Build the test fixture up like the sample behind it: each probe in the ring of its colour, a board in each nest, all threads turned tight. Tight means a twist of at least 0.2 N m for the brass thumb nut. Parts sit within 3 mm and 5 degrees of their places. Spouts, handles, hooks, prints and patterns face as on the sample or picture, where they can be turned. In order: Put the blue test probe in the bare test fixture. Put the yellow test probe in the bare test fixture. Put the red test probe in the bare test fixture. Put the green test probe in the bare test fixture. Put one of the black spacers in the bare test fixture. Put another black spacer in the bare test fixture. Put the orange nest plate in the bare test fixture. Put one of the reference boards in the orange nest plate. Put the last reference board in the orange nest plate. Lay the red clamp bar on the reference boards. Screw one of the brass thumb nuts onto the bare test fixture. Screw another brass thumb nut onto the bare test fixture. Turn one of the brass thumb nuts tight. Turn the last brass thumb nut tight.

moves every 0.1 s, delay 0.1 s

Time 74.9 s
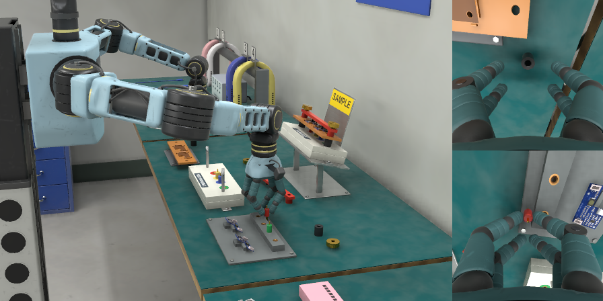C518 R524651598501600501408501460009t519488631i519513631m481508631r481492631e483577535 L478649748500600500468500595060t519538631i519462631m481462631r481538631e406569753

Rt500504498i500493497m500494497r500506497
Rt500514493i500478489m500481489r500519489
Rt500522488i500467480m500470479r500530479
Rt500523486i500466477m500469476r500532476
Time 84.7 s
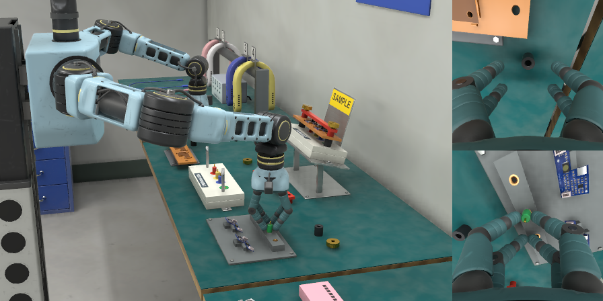C518 R526650575500600500401500511009t519485631i519511632m481507631r481494631e473575522 L478649748500600500468500595060t519538631i519462631m481462631r481538631e405570753

Rt500523488i500466478m500470478r500530478
Rt500524487i500464475m500468476r500532476
hold
R500498499t500522489
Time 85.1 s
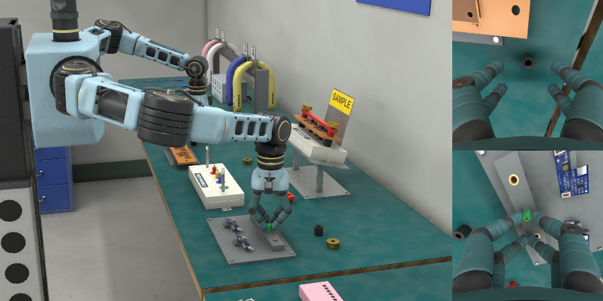C518 R526650575500600500401500511005t519489630i519509631m481505630r481496630e473575522 L478649748500600500468500595060t519538631i519462631m481462631r481538631e405570753

R499488499
R498476502500501500500
R494467513500505500500
R489462527500510500500
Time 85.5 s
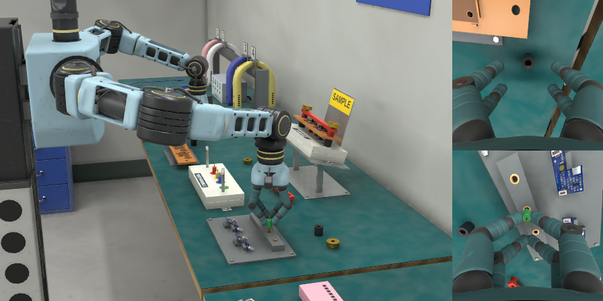C518 R525645576500600500401500512005t519489630i519509631m481505630r481496630e473574522 L478649748500600500468500595060t519538631i519462631m481462631r481538631e405570753

R483462542500514500500
R479463552500517500500
R477466557500518500500
R476468560500518500500
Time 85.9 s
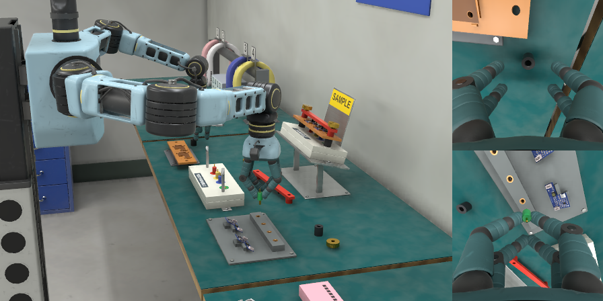C518 R520633591501600500404501529005t519489630i519509631m481505630r481496630e478571527 L478649748500600500468500595060t519538631i519462631m481462631r481538631e405570753

R474471561500518500500e524485537
R474473562500518500500
R473478563501518500500
R474486563501518501500
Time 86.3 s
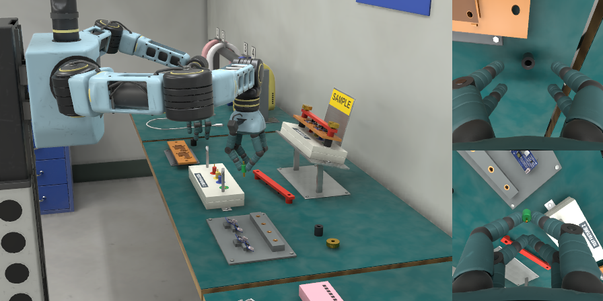C518 R512624611501600499412501547005t519489630i519509631m481505630r481496630e485566539 L478649748500600500468500595060t519538631i519462631m481462631r481538631e405570753

R475504560501518501500
R478521553501518500500
R483537540501517500500
R488544526501515500500
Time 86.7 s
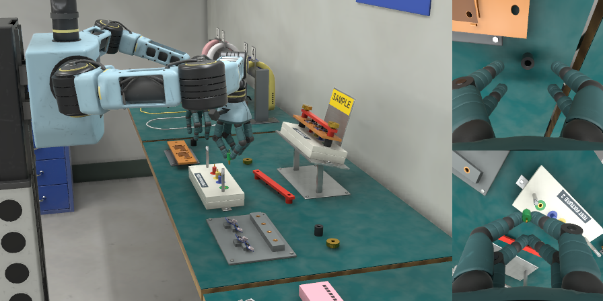C518 R505628629500600499423501564005t519489630i519509631m481505630r481496630e490567554 L478649749500600500468500595060t519538631i519462631m481462631r481538631e405570753

R493541513501511500500t500521489i500464474
R496534505501508500500
R498522501
hold
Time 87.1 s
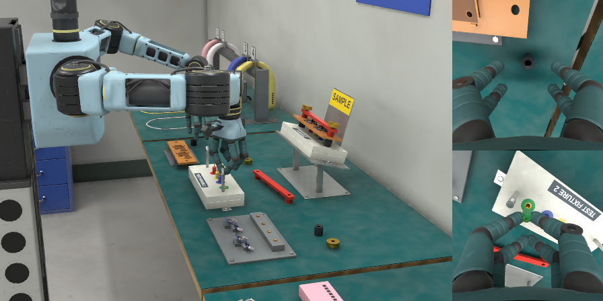C518 R503640632500600499430500572005t519488630i519509631m481505630r481496630e491572558 L478649748500600500468500595060t519538631i519462631m481462631r481538631e405570753

hold
hold
hold
hold
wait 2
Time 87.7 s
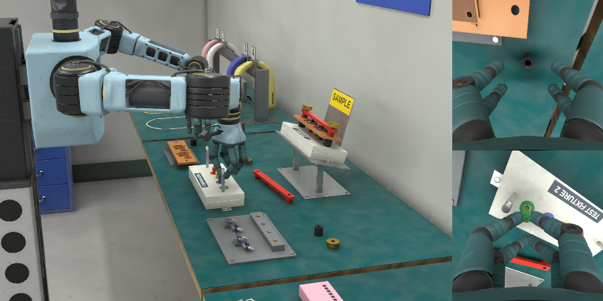C518 R503641632500600500431500572005t519488630i519509631m481505630r481496630e491573558 L478649749500600500468500595060t519538631i519462631m481462631r481538631e405570753

R500499498
R500499497
hold
hold
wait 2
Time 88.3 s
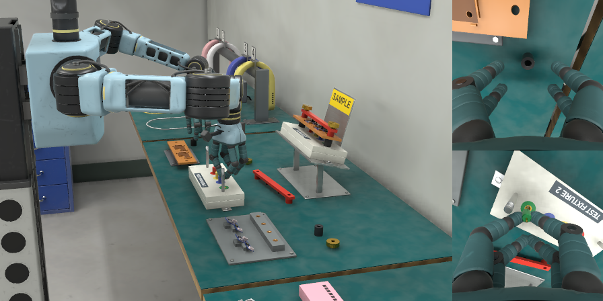C518 R503641632500600500431500572005t519488630i519509631m481505630r481496630e491573557 L478649749500600500468500595060t519538631i519462631m481462631r481538631e405570753

R499502501
R499504502500500501500
R499506502
R499506501
R499507500
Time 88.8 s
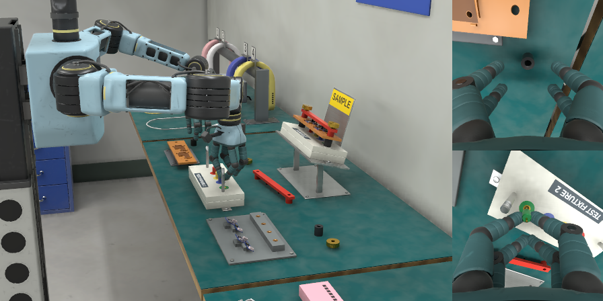C518 R503642633499600499431500572005t519488630i519509631m481505630r481496630e492574559 L478649749500600500468500595060t519538631i519462631m481462631r481538631e405570753

R499507499
R499509499
R499510499
R500511499
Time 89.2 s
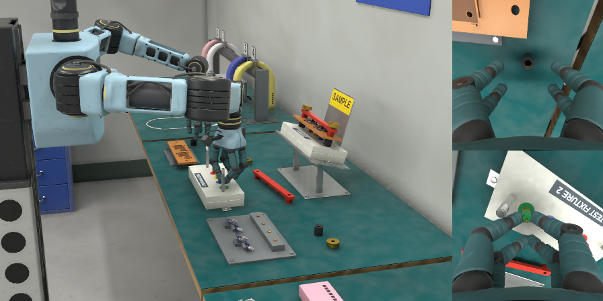C518 R503645633499600499431500572005t519488630i519509631m481505630r481496630e492575559 L478649748500600500468500595060t519538631i519462631m481462631r481538631e405570753

R499514499
R499514499
R499513498
hold
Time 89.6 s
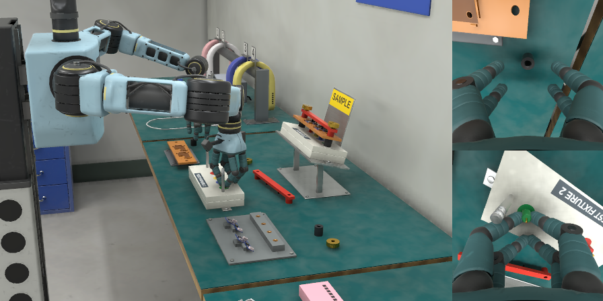C518 R503648633499600499430500572004t519488630i519509631m481505630r481496630e492576560 L478649748500600500468500595060t519538631i519462631m481462631r481538631e406570753

hold
R499504498t500522488i500465476
R499500498
hold
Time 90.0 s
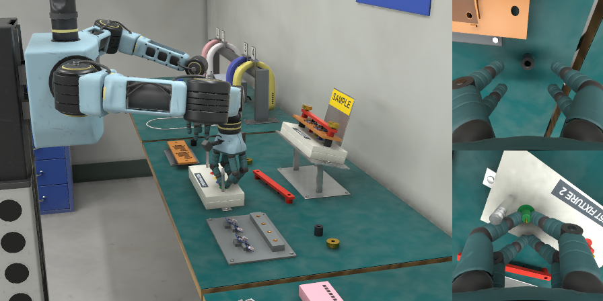C518 R503648633499600499430500572004t519488629i519509631m481505630r481496630e492576560 L478649749500600500468500595060t519538631i519462631m481462631r481538631e406570753

R499500498
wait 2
R499500498t500512495i500480490m500483490r500517490
R499499498t500499500i500499500m500501500r500501500
R499498499t500498500i500502500m500502500r500498500
R499496499t500496500i500504500m500504500r500496500
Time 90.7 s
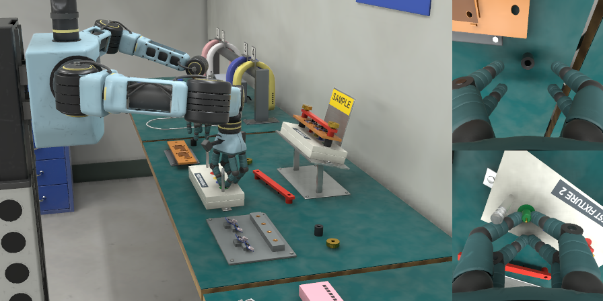C518 R503647633499600499431500572008t519487630i519511631m481507630r481494631e492576559 L478649749500600500468500595060t519538631i519462631m481462631r481538631e405570753

R499486498t500490500i500512499m500513500r500485500e500491498
R500473497t500475501i500525499m500525501r500473501e500486496
R505459493500499500500i500524499m500527500r500473500e499479492 Le502499499
R513450486500498500500t500487501i500517500m500519500r500480500
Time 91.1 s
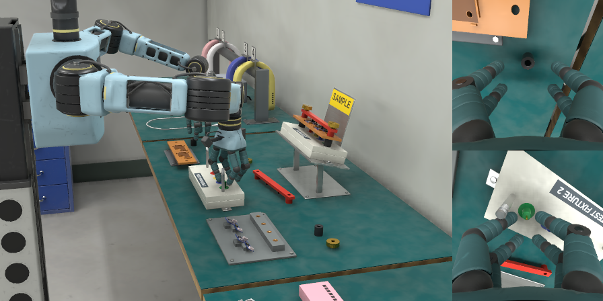C518 R503642632499600499431500572041t519469631i519527631m481523631r481476632e491572558 L478649749500600500468500595060t519538631i519462631m481462631r481538631e405570753

R526456473500496500500m500510500
R538469460500496500500i500503500
R547486452500496499500m500502500
R550501447500496499500
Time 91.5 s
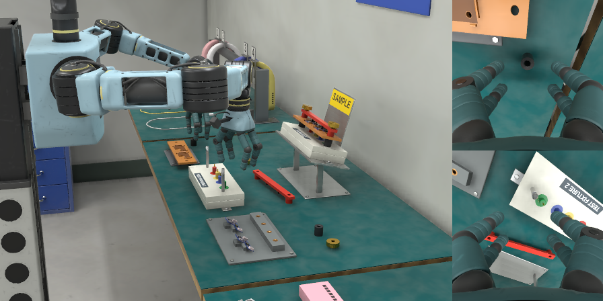C518 R512629624499600500428499569060t519462631i519538631m481537631r481462631e489568550 L478649749500600500468500595060t519538631i519462631m481462631r481538631e405570753

R552511446500496499500
R552518446500496499500
R552521447500496499500
R552522446500496499500
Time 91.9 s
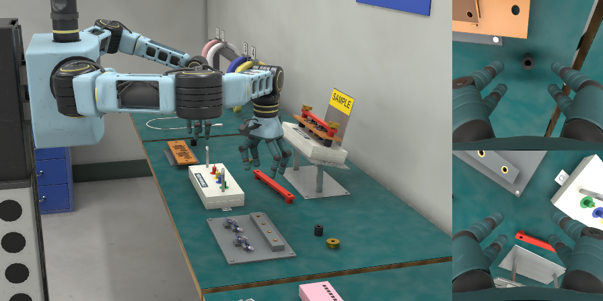C518 R529632608499600500425499566060t519462631i519538631m481538631r481462631e487571543 L478649748500600500468500595060t519538631i519462631m481462631r481538631e405570753

R551524447499495499500
R550525447499496498500
R546526452499496498500
R541526457500497498500
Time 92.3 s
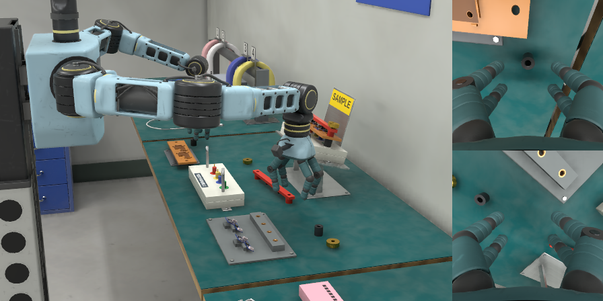C518 R546640591499600500422499562060t519462631i519538631m481538631r481462631e487575544 L478649748500600500468500595060t519538631i519462631m481462631r481538631e405570753

R531524468500497498500
R521522477
R511515487
R505509494499499499500
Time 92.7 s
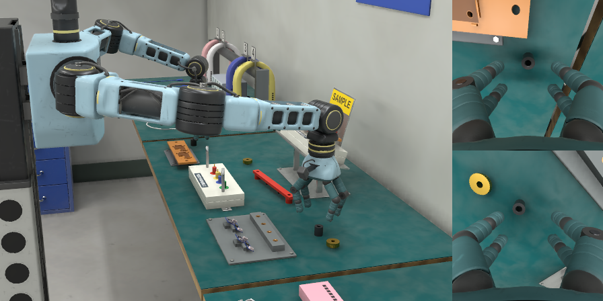C518 R556648581500600501420499560060t519462631i519538631m481538631r481462631e488579547 L478649748500600500468500595060t519538631i519462631m481462631r481538631e405570753

hold
hold
hold
hold
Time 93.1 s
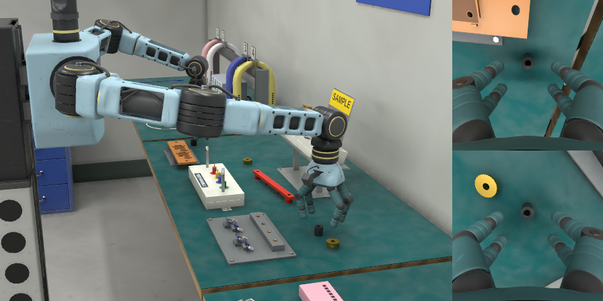C518 R557649580500600500419500559060t519462631i519538631m481538631r481462631e489579548 L478649748500600500468500595060t519538631i519462631m481462631r481538631e405570753

hold
hold
hold
R498499500
hold
R499499500
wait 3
R499507500t500506500i500494500m500494500r500506500 L501507500t500494500i500506500m500506500r500494500
R500513500t500512500i500488500m500488500r500512500 L502513501t500488500i500512500m500512500r500488500
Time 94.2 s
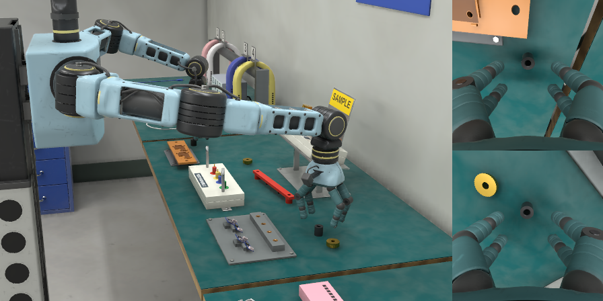C518 R557649581501600500419500559060t519462631i519538631m481538631r481462631e489579548 L478649748500600500468500595060t519538631i519462631m481462631r481538631e406570753

R500517500t500512500i500488500m500488500r500512500 L502517501t500488500i500512500m500512500r500488500
R500516499t500512500i500488500m500488500r500512500 L500516500t500488500i500512500m500512500r500488500
R499511499t500513500i500488500m500488500r500512500 L499512500t500488500i500513500m500513500r500487500
R498507499t500512500i500488500m500487500r500513500 Lt500488500i500513500m500513500r500487500
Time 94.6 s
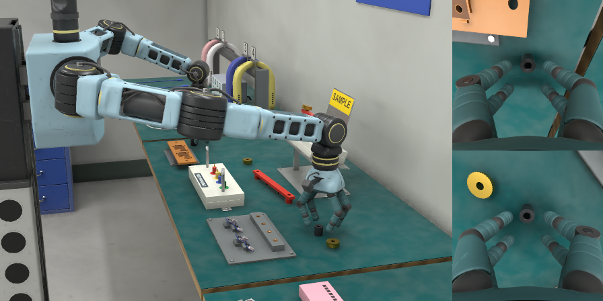C518 R557654581500600500419500559032t519477631i519525631m481524631r481475631e489582550 L479654749500600500468500595032t519523631i519475632m481475631r481525632e408571753

Rt500506500i500490500m500494500r500506500 L499503499t500497499i500504499m500504499r500495499
Rt500504500i500495500m500494500r500506500 Lt500494498i500509497m500509497r500490497
Rt500504499i500497499m500497499r500503499 Lt500491497i500514495m500513495r500487495
Rt500507497i500493497m500492497r500508497 Lt500491497
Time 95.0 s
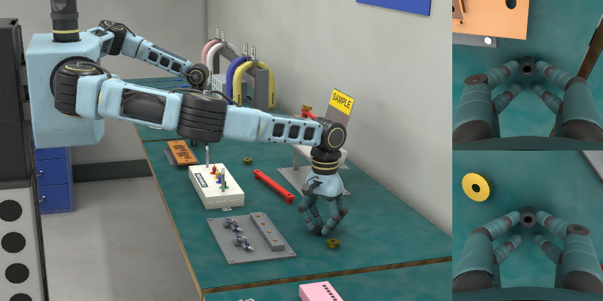C518 R557655581501600500419500559016t519485632i519517632m481515631r481485631e489582550 L479656749500600500468500595016t519516631i519483631m481486630r481513630e408571753

Rt500510496i500488495m500489495r500511495 Lr500492497
R499498500t500509496i500487495 L499498499t500492497i500513495
R495490503500501500500t500509497i500485495m500493497r500507497 L500490494t500493498i500511496m500501499r500499499
R489480507500503500500 L501480487t500496499i500507498m500497501r500503501
